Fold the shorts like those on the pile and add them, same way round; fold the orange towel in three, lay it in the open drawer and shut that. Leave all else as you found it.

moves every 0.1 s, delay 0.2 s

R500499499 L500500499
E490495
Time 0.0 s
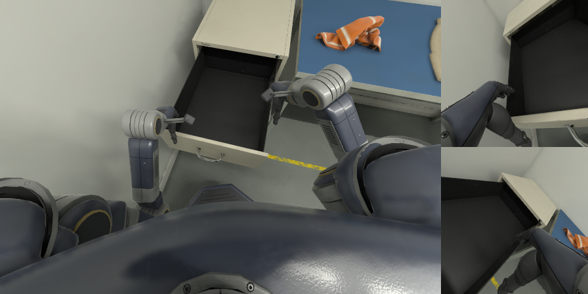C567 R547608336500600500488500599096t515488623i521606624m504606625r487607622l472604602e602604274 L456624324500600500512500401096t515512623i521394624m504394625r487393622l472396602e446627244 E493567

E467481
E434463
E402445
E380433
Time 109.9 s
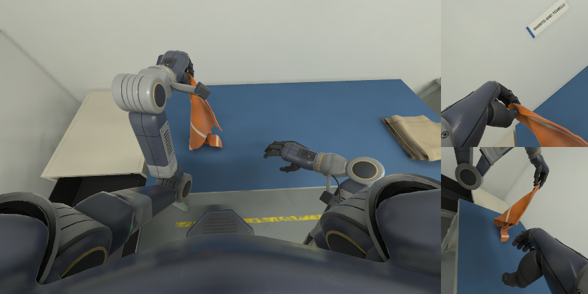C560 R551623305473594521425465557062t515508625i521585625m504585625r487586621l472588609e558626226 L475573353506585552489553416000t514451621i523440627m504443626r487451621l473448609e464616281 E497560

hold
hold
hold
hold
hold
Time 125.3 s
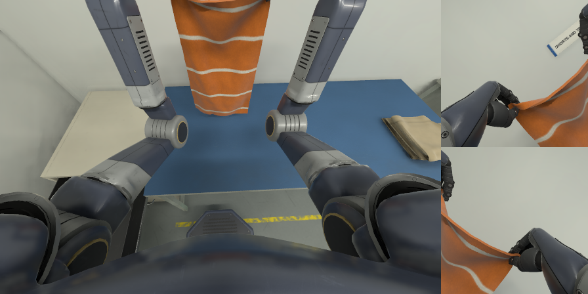C560 R532531385483577562481436574000t513542625i522553626m502550626r487547622l473549610e547584316 L471531382509578562488563423000t514451621i523440627m504443626r487451621l473448609e464582309 E497560

R501486499 L501486500501500500500
R501488499 L501488499
R501489499 L501490499
L500494499
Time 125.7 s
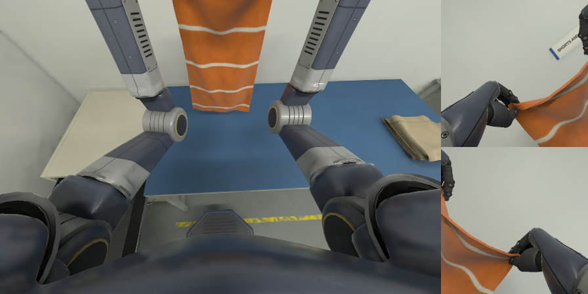C560 R533525386484576562480436574000t513542625i522553626m502550626r487547622l473549610e548578318 L472525382509577563488564424000t514451621i523440627m504443626r487451621l473448609e465577311 E497560

R500497499
hold
hold
hold
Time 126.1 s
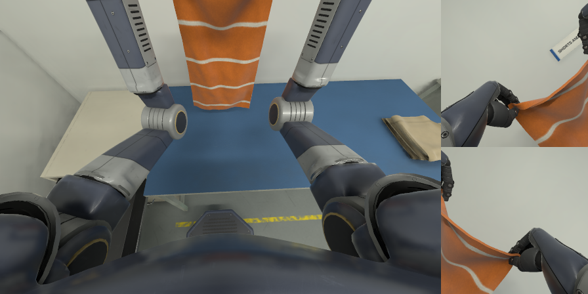C560 R533523386484576562481436574000t513542625i522553626m502550626r487547622l473549610e548575319 L472523383509577563488564424000t514451621i523440627m504443626r487451621l473448609e465574312 E497560

hold
L500498498
R499500497
hold
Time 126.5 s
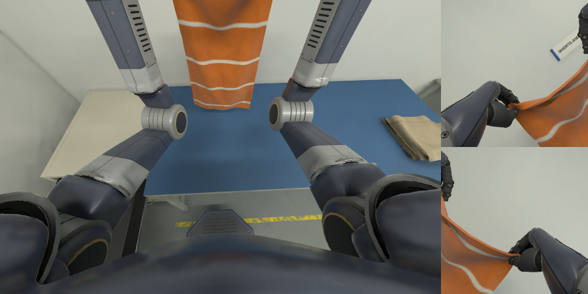C560 R533523386484576562481435574000t513542625i522553626m502550626r487547622l473549610e548575319 L472523383509577563488564424000t514451621i523440627m504443626r487451621l473448609e465574312 E497560

hold
R500499499
hold
hold
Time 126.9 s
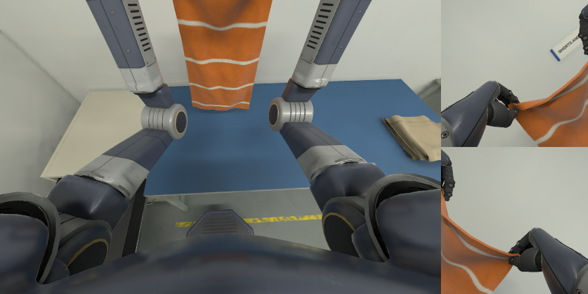C560 R533523386484576562481435574000t513542625i522553626m502550626r487547622l473549610e548576319 L472523383509577563488564424000t514451621i523440627m504443626r487451621l473448609e465574312 E497560

hold
hold
hold
hold
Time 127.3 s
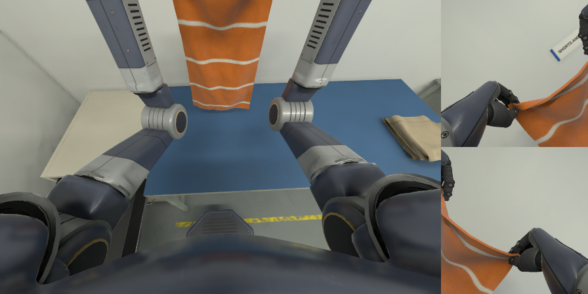C560 R533523386484576562481435574000t513542625i522553626m502550626r487547622l473549610e548576319 L472523383509577563488564424000t514451621i523440627m504443626r487451621l473448609e465574312 E497560

hold
hold
hold
hold
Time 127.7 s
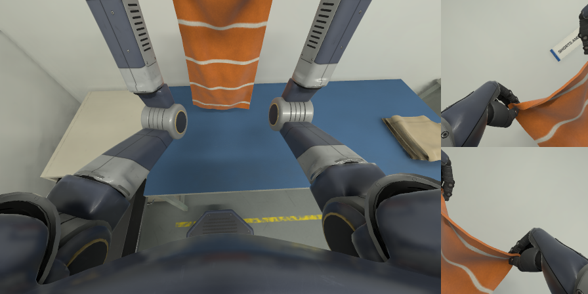C560 R533523386484576562481435574000t513542625i522553626m502550626r487547622l473549610e548576319 L472523383509577563488564424000t514451621i523440627m504443626r487451621l473448609e465574312 E497560

hold
hold
hold
hold
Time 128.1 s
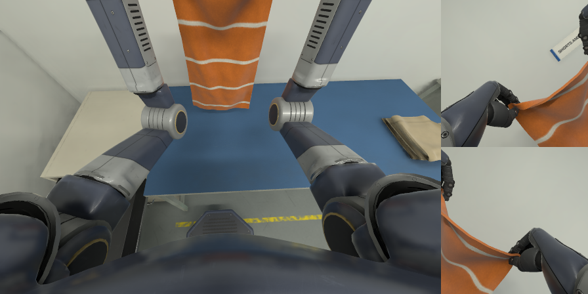C560 R533523386484576562481435574000t513542625i522553626m502550626r487547622l473549610e548576319 L472523383509577563488564424000t514451621i523440627m504443626r487451621l473448609e465574312 E497560

hold
hold
R499501502 L499501502501501500500
R499503506 L499503506
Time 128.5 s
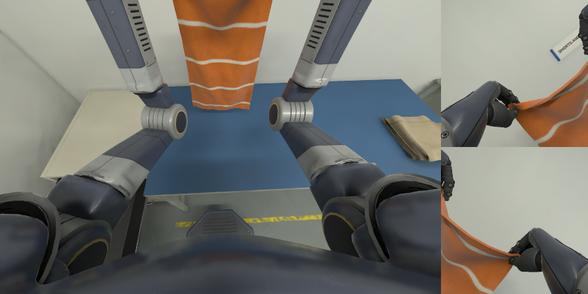C560 R533523386484576562481435574000t513542625i522553626m502550626r487547622l473549610e548576319 L472523383509577563488564424000t514451621i523440627m504443626r487451621l473448609e465574312 E497560

R499505509501500500500 L499506509501500499500
R499506511502500501500 L499506511502500499500
R500506512502500501500 L499507512502500500500
R499507513502499500500 L499507513502500500500
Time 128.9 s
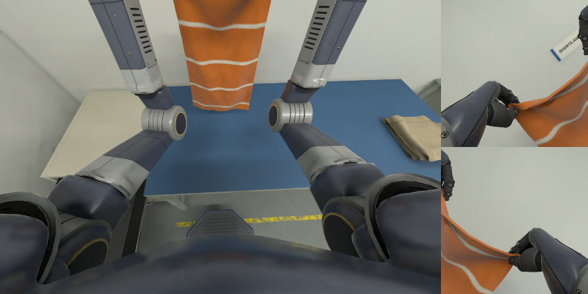C560 R533525389483576563481435573000t513542625i522553626m502550626r487547622l473549610e548577319 L472525386510576564488565425000t514451621i523440627m504443626r487451621l473448609e465575311 E497560

R499507514502500500500 L499507514502500500500
R499507514502500500500 L499507514502500500500
R499508515502500500500 L498508515502500499500
R500509515502500501500 L498508515502500499500
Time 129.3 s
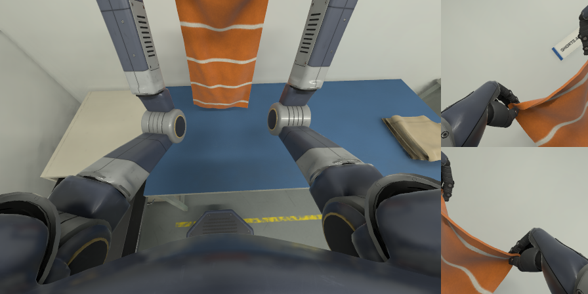C560 R532528395483574565481433572000t513542625i522553626m502550626r487547622l473549610e548579318 L472528392510575566488567426000t514451621i523440627m504443626r487451621l473448609e464578311 E497560

R499508515502500501500 L499508515502500500500
R499507515502500501500 L499508515503500500500
R499507514502500500500 L499508514
R499507513502500500500 L499507513502500499500
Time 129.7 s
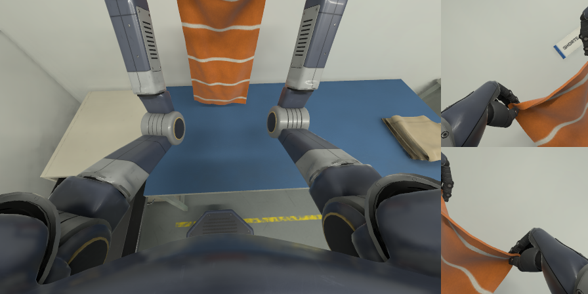C560 R532532402482573566481431570000t513542625i522553626m502550626r487547622l473549610e548582317 L471531399511573568488568428000t514451621i523440627m504443626r487451621l473448609e463580310 E497560

R499507512502500500500 L499506512502500499500
R499506511502500501500 L499506511502500500500
R499505509502500501500 L499505509502500500500
R499503507 L499504507
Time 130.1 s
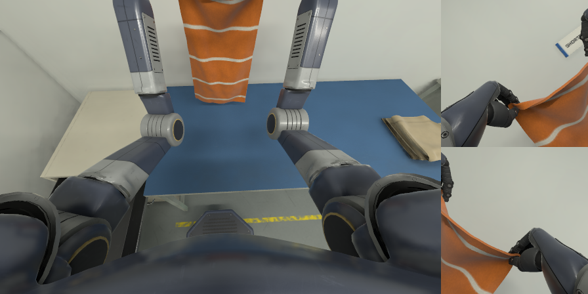C560 R532536410482571568481429568000t513542625i522553626m502550626r487547622l473549610e548583316 L471535407511571570489571430000t514451621i523440627m504443626r487451621l473448609e462581310 E497560

R500501503 L499502503
R500499500
hold
hold
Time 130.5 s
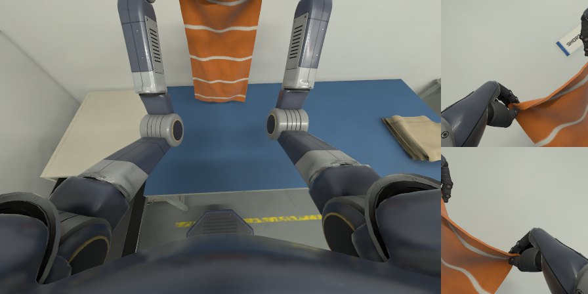C560 R531537413481570569482428567000t513542625i522553626m502550626r487547622l473549610e548583316 L471537410511570571489572431000t514451621i523440627m504443626r487451621l473448609e461582310 E497560

hold
R500506494 L500505495e504506497
R500512490 L500512491
R500516488 L501516488
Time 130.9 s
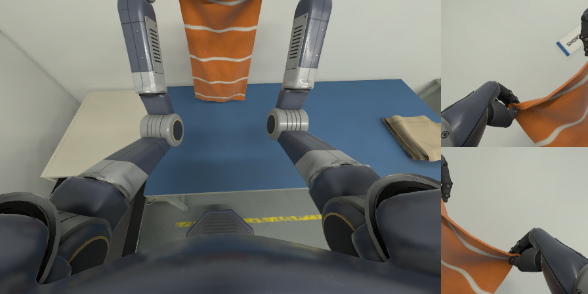C560 R531537413481570569482428567000t513542625i522553626m502550626r487547622l473549610e548583316 L471537410511570571489572431000t514451621i523440627m504443626r487451621l473448609e461582310 E497560

R500516487 L501516486
R500517485 L500517485499500500500
R500518483499500499500 L500518484
R500519482 L500519482
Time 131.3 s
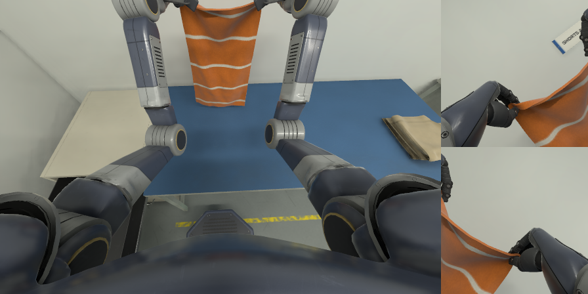C560 R532544408481570569482428567000t513542625i522553626m502550626r487547622l473549610e548590313 L471544405511570571489572431000t514451621i523440627m504443626r487451621l473448609e462589306 E497560

R500519481 L501519481
R501518479499500500500 L501519479499500500500
R501518477498499500500 L501518477
R501517475 L501517475498501500500
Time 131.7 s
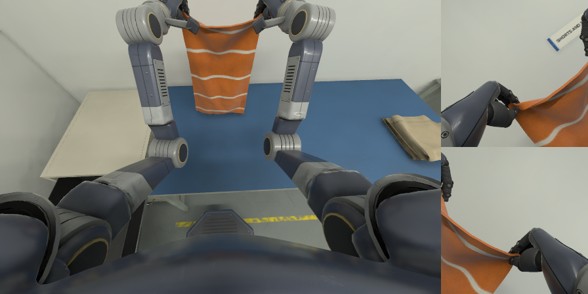C560 R532553400482570569482429568000t513542625i522553626m502550626r487547622l473549610e548599307 L471553397511570570489571430000t514451621i523440627m504443626r487451621l473448609e462598301 E497560

R501516473499499499500 L501517473
R501516470498499499500 L501516470498502501500
R501516469498498499500 L501516469498502501500
R502517469498498500500 L501517469498501500500
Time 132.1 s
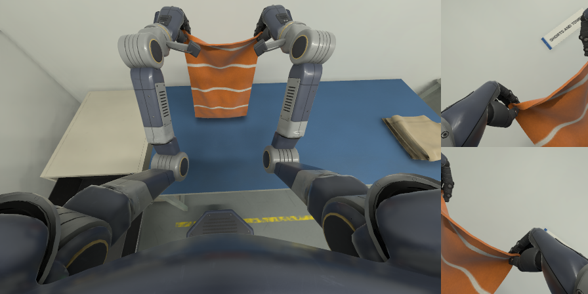C560 R533561390481572567481430569000t513542625i522553626m502550626r487547622l473549610e549608300 L472561386512572569488569429000t514451621i523440627m504443626r487451621l473448609e462606293 E497560

R502518469497499500500 L501518469497501500500
R501520470497499499500 L501520470497502501500
R501522471498498499500 L501521471497502501500t505475485
R501523471498498499500 L501523471
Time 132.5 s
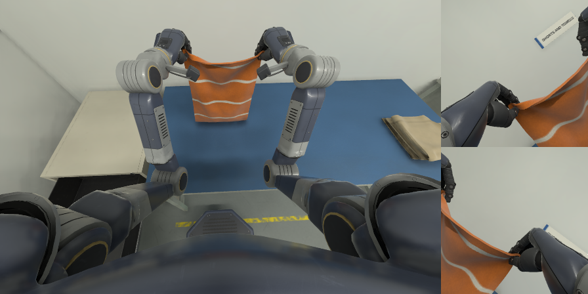C560 R533568378480574565479432571000t513542625i522553626m502550626r487547622l473549610e550615291 L472567375512574566486567427000t514451621i523440627m504443626r487451621l473448609e461614284 E497560

R501523472497498499500 L501524472498502500500
R501524472497498499500 L501525472497502501500
R501525473497498499500 L500525473497502501500
R501526473498498499500 L501526473497502500500
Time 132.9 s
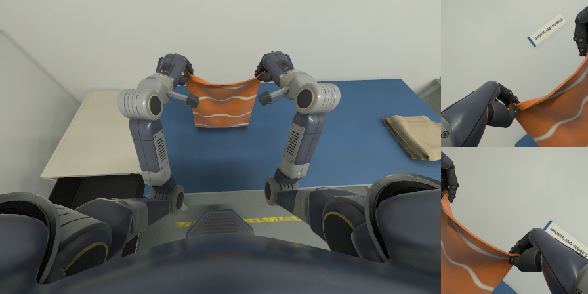C560 R534579364480576561476435573000t513542625i522553626m502550626r487547622l473549610e551623278 L473579361514576563484565425000t514451621i523440627m504443626r487451621l473448609e458622272 E497560

R501527473498498499500 L501526473497502500500
R501526474497498499500 L501526474498502501500
R501526474 L501526474498501501500
R501526474498499499500 L501526474497501500500
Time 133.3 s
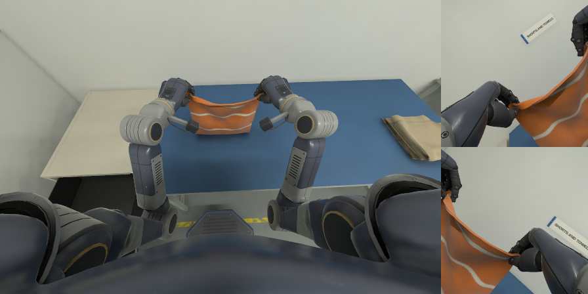C560 R535590354479578559474438574000t513542625i522553626m502550626r487547622l473549610e552628260 L474589351514579560481562423000t514451621i523440627m504443626r487451621l473448609e454628256 E497560

R501525475497498499500 L501526475497502500500
R501525476 L501525476498503501500
R501524476498498500500 L501524476498503501500
R501524476498497500500 L502523476498503500500
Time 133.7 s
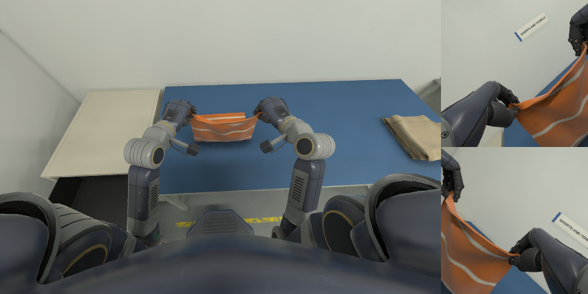C560 R535601343479581555471441575000t513542625i522553626m502550626r487547622l473549610e552629241 L474601340515581557479559422000t514451621i523440627m504443626r487451621l473448609e447629237 E497560

R501523477499497499500 L501523477498502500500
R501522478499497499500 L501523478499502501500
R501522479498498499500e503484465 L501522479499502501500e482483465
R501521480498498499500 L501521480499502500500
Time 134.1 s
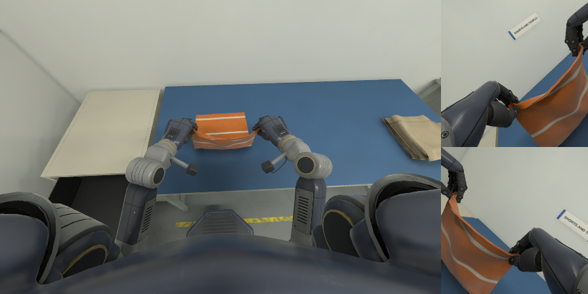C560 R536613332478582552468443575000t513542625i522553626m502550626r487547622l473549610e552625222 L475613329517583554476556421000t514451621i523440627m504443626r487451621l473448609e441625219 E497560

R502520481499498500500 L501520481498502500500
R501519482499498500500 L501519482498502501500
R501519483499498499500 L501518483499502501500
R501517484499498499500 L501517484499502500500
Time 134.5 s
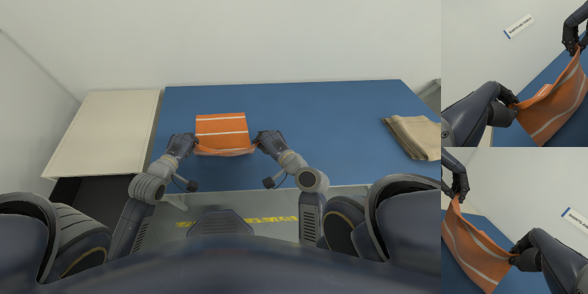C560 R536621325477583550465445576000t513542625i522553626m502550626r487547622l473549610e553618208 L475621322518584552473555421000t514451621i523440627m504443626r487451621l473448609e434618205 E497560

R501515485499498500500 L501516485499502500500
R501514487499499500500 L500515487499502500500
R500513489499499500500 L500513489
R500507493 L500507493
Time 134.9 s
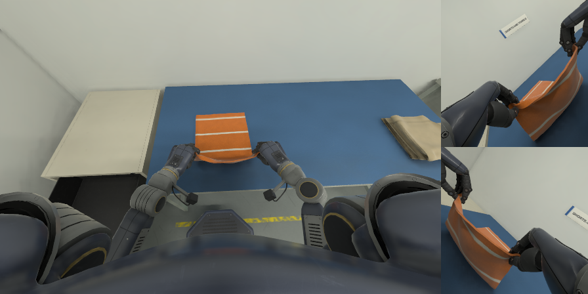C560 R537630317476584548462446575000t513542625i522553626m502550626r487547622l473549610e555611199 L476630314519585550470553421000t514451621i523440627m504443626r487451621l473448609e430611197 E497560

hold
R500500500
hold
hold
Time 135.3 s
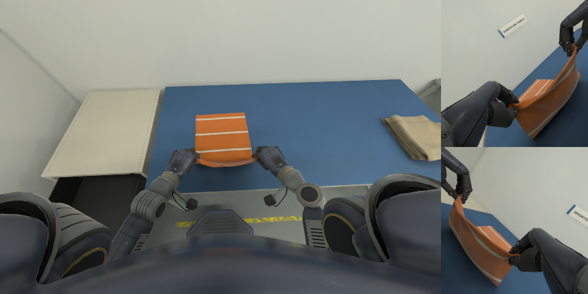C560 R537632315476585548462447575000t513542625i522553626m502550626r487547622l473549610e556608196 L476632312519585550470553421000t514451621i523440627m504443626r487451621l473448609e429608194 E497560

L500500500
R500500501 L500500501
L501501502
hold
R500500500
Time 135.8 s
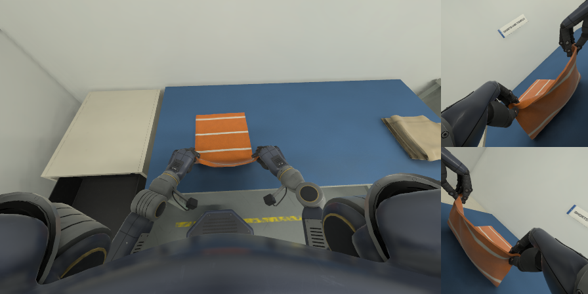C560 R537633315476585548462447575000t513542625i522553626m502550626r487547622l473549610e556608196 L476632312519585550470553421000t514451621i523440627m504443626r487451621l473448609e429608195 E497560

hold
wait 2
R499500505498501499500 L499500504498499501500
R499500511496502498500 L499500509496498502500
R500501514495504497500 L500501513494497502500
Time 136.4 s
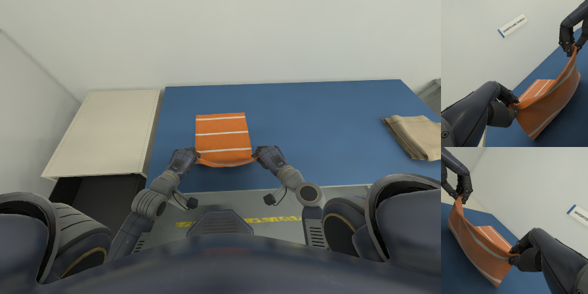C560 R537633316476585547462447576000t513542625i522553626m502550626r487547622l473549610e556608196 L476633312519585549470553420000t514451621i523440627m504443626r487451621l473448609e429609195 E497560

R501502516494505497500 L499502514494496502500
R500503517493505497500 L498502515493495502500
R499504518492505497500 L499503516492495502500
R499504519492505497500 L499504518492494503500
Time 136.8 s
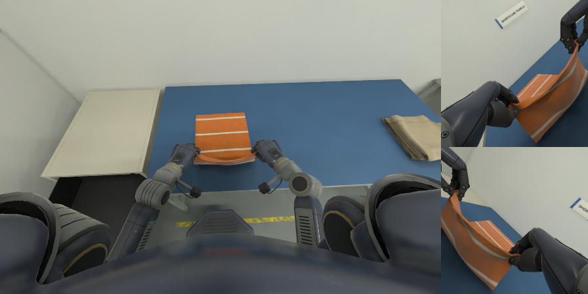C560 R537633321481589542464454581000t513542625i522553626m502550626r487547622l473549610e553615204 L475633317514589544472546416000t514451621i523440627m504443626r487451621l473448609e434615201 E497560

R499505520492505497500 L499505518492494503500
R499507520491505497500 L499507519491495503500
R498508520490504496500 L499509520490496502500
R498510520489504496500 L499510520489497502500
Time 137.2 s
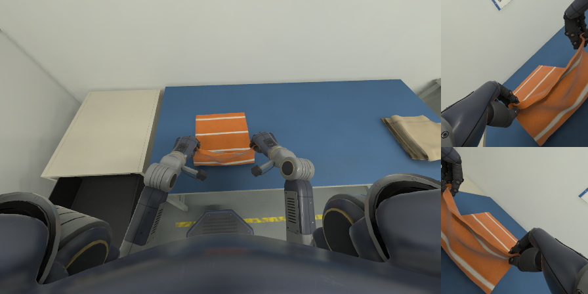C560 R536636330489594531470467589000t513542625i522553626m502550626r487547622l473549610e552623218 L474636325507595532479533408000t514451621i523440627m504443626r487451621l473448609e441623214 E497560

R498512520489504497500 L499512520489497502500
R498514519490503497500 L499514520489496502500
R498515518490503497500 L499515519489496502500
R498516517489503497500 L499515517489497502500
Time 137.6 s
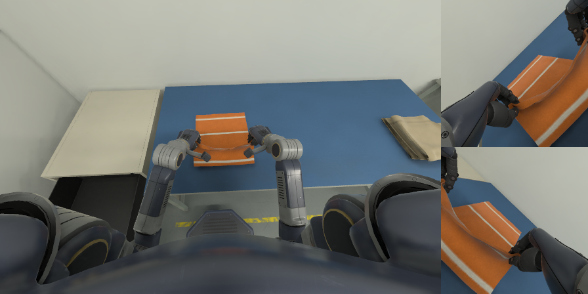C560 R536641338495599515474484595000t513542625i522553626m502550626r487547622l473549610e553628235 L474642334503599516483516403000t514451621i523440627m504443626r487451621l473448609e445628231 E497560

R498516517489503497500 L499516517489497502500
R498516516490502497500 L499517516489498502500
R498517514490502498500 L499517514490498501500
R499517513490501498500 L499517513491499501500
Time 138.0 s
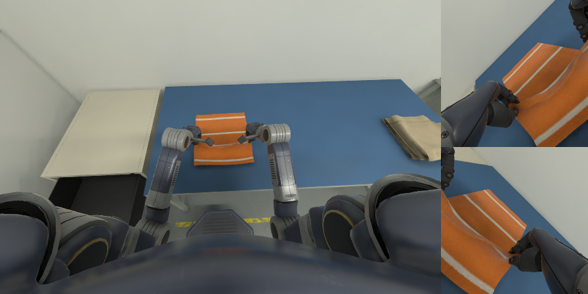C560 R535649346500600499478501598000t513543625i522553626m502550626r487547622l473549610e554629250 L473649341500600499488499401000t514451621i523440627m504443626r487451621l473448609e449629246 E497560

R499517512491501498500 L499517512491499501500
R499517510492501498500 L499517510491499501500
R499516509493501498500 L499516509492499501500
R499514508494501499500 L500514508494499501500
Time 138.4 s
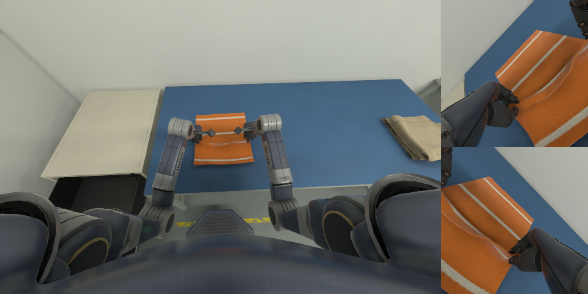C560 R535656350503599486480515597000t513543625i522553626m502550626r487547622l473549610e553628261 L473656346498599485490485402000t514451621i523440627m504443626r487451621l473448609e451628257 E497560

R499512506495501499500 L500512506495499501500
R500507503497500499500 L499507503
hold
L500499499500500500500
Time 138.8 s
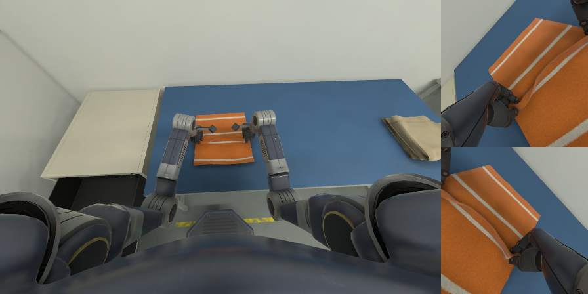C560 R534663354505597475482526595000t513543625i522553626m502550626r487547622l473549610e553626268 L473663349497597474491474404000t514451621i523440627m504443626r487451621l473448609e453626264 E497560

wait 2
L500500499
hold
L500500498
hold
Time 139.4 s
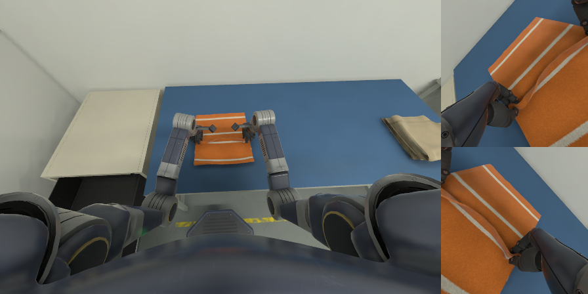C560 R535663354505597475481526595000t513543625i522553626m502550626r487547622l473549610e553626269 L472663349497597474491474404000t514451621i523440627m504443626r487451621l473448609e453625264 E497560

hold
hold
R499499501t506536481i497478490m503489494r500501500l499501500 L500499500t505477487i496523490r500499500
R499499502t504522490i498486494m502494496r500503500l499503500 L500499502t503491495i497514494m501506496r500496500l499496500
R500499503t502499498i499504499m502506498r500512500l499511500 L499499503t500509502i496503498m500499498r500492500l498490500
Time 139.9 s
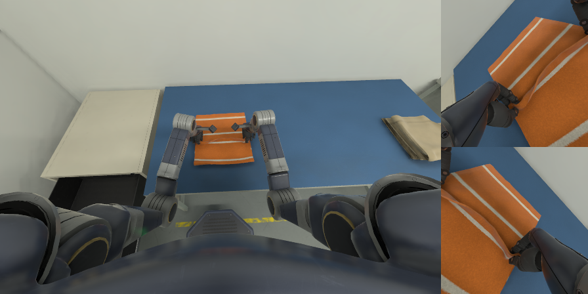C560 R535663354505597475481526595000t513543625i522553626m502550626r487547622l473549610e553626269 L473663349497597474491474404000t514451621i523440627m504443626r487451621l473448609e453626264 E497560

R500499503t502498499i499500499m502502499r500506500l500505500 L499498503t500513504i493499500m500499499r500492500l500494500
R500498502t502489499i499508498m502510499r500512500l500512500 L500498503t501521504i497495499m500494499r500491500l500492500
R499498502t502492500i499503498m502505500r500503500l501504500 L500499502t502517503i497497499m501496499l501495500
R500499502t502485500i499513498m502513500r500509500l501509500 L500499502t501512501i497491499m500492500r500492500l500493500
